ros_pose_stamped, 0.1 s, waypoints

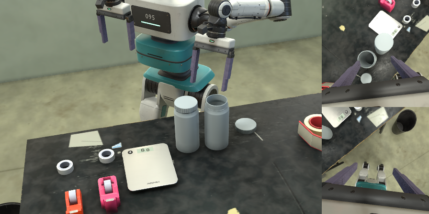R 372 5 285, 0 0 -100, 0 -100 0, 128. L 409 434 245, 32 1 -95, 4 -100 1, 110. Camera 1581 1117 1087, -65 -50 -57, -57 82 -7
right_pose: {position: {x: 0.3725, y: 0.0049, z: 0.2852}, orientation: {x: -1.000, y: 0.000, z: 0.000, w: 0.001}}
right_gripper: {position: 0.1280}
left_pose: {position: {x: 0.4089, y: 0.4340, z: 0.2446}, orientation: {x: 0.987, y: 0.020, z: 0.160, w: 0.000}}
left_gripper: {position: 0.1100}

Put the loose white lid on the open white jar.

right_pose: {position: {x: 0.3724, y: 0.0050, z: 0.2852}, orientation: {x: -1.000, y: 0.000, z: 0.000, w: 0.001}}
left_pose: {position: {x: 0.3585, y: 0.4684, z: 0.2443}, orientation: {x: 0.993, y: 0.050, z: 0.107, w: -0.005}}
